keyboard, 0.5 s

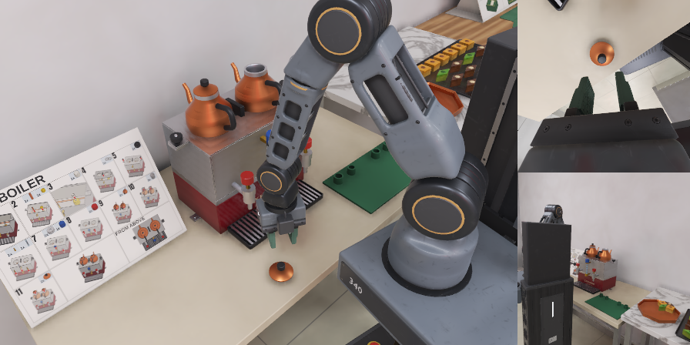R 16 745 682, 1 100 0, 98 -1 22, 36. Base. Camera 1604, -3 63 77, 100 5 0

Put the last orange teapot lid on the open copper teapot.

> d1 f57
